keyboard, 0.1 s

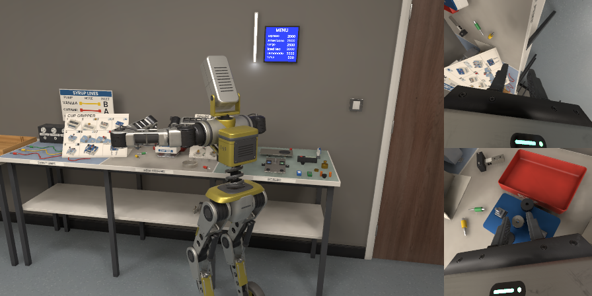R -353 624 2239, -34 71 61, 87 -1 50, 33. L -469 565 1923, -44 75 50, -26 43 -87, 39. Base. Camera 1591, 0 29 96, 100 -1 0

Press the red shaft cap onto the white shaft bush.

R> r14 z5
